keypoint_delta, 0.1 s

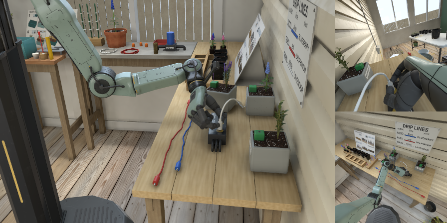R 153 518 952, 61 65 -46, -61 0 -79, 3, tips 24 40 129, 24 69 131, 8 54 76, -14 52 67. Base. Camera 1385, -2 43 90, 100 5 0

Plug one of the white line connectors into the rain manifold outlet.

R491505486513501527524501531t501513494i502488494m500500499r500500500 B500500500
